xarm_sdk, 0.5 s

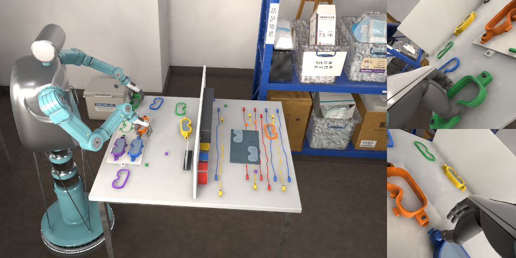R 476 -26 53, -7 1 -100, 99 -13 -7, 30, tips 15 24 124, 21 69 126, 4 69 125. L 517 399 25, 0 0 -100, -93 36 0, 41, tips 15 -18 124, 21 -74 125, 4 -74 125. Base. Camera 195 -1877 1483, 24 76 -60, 95 -30 1
right.set_servo_cartesian([476.2, -25.5, 52.6, -175.8, 0.0, 82.3])
right.set_gripper_position(265)
right.move_thumb(14.8, 24.3, 124.4)
right.move_index(21.4, 69.2, 125.7)
right.move_middle(4.3, 69.2, 125.4)
left.set_servo_cartesian([516.6, 399.4, 25.4, 179.9, 0.2, -111.0])
left.set_gripper_position(364)
left.move_thumb(15.3, -18.0, 124.4)
left.move_index(21.1, -74.0, 125.1)
left.move_middle(4.0, -74.2, 125.2)
base.move(0.0, 0.0, 0.0)

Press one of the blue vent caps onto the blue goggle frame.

right.set_servo_cartesian([476.7, -25.4, 35.3, -175.8, 0.0, 82.4])
right.set_gripper_position(269)
right.move_thumb(14.9, 24.0, 124.5)
right.move_index(21.5, 69.3, 125.7)
right.move_middle(4.5, 69.5, 125.3)
left.set_servo_cartesian([516.5, 399.5, 25.4, 179.9, 0.2, -111.1])
left.set_gripper_position(231)
left.move_thumb(16.1, -26.2, 123.4)
left.move_index(21.0, -69.4, 124.3)
left.move_middle(4.0, -70.8, 124.4)
base.move(-0.1, -0.1, 0.0)
